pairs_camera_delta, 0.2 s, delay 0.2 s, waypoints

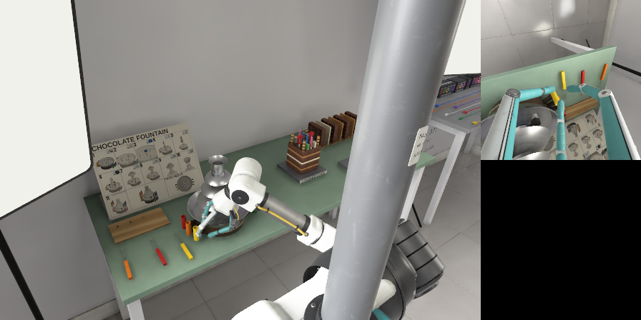R -117 237 1123, -47 68 57, -87 -47 -16, 29, tips 0 -21 199, 18 10 200, -18 10 200. Base. Camera 907, 1 -85 -52

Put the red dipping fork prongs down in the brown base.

position x=-127 y=+47 z=+4 rotation rx=+7.6 ry=-14.3 rz=-36.2 grip=+1 thumb thumb_x=+0 thumb_y=+0 thumb_z=+0 index index_x=+0 index_y=+0 index_z=+0 middle middle_x=+0 middle_y=+0 middle_z=+0 | base forward=+0 left=+0 turn_left=+0.0
